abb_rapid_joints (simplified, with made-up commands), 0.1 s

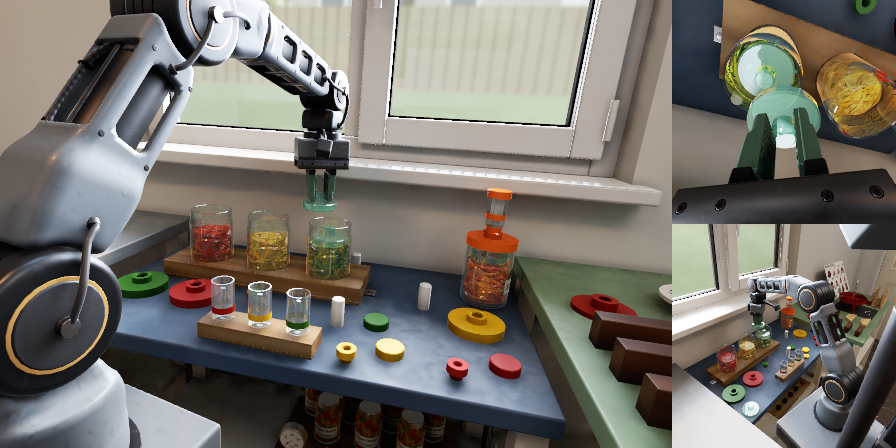R joints 2 29 76 0 75 -41, 576 -19 184, -1 -1 -100, -63 78 0, 21. Torso joints 404. Base. Camera -116 -356 338, 88 38 -27, 41 -91 5
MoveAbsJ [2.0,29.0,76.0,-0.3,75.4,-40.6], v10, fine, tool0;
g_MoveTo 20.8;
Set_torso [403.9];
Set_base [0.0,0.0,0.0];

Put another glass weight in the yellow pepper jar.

MoveAbsJ [-4.0,25.3,80.7,-0.3,74.4,-32.4], v400, fine, tool0;
g_MoveTo 13.0;
